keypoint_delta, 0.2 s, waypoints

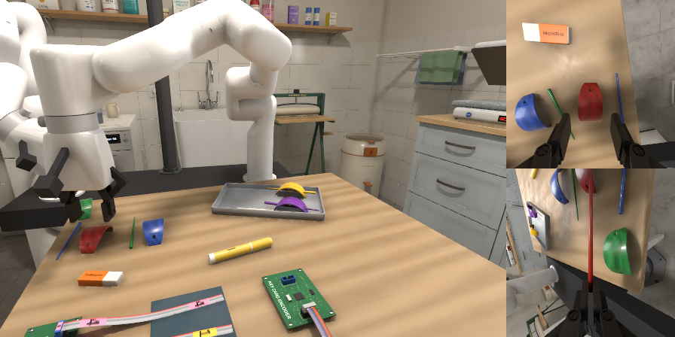R -416 223 636, 69 71 14, -69 71 -16, 6. L -304 237 473, 0 100 0, -100 0 -3, 54. Camera 309, 0 32 95, 100 0 0

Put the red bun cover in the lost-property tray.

R500500500497504499504496501 L501508500498500500498500500
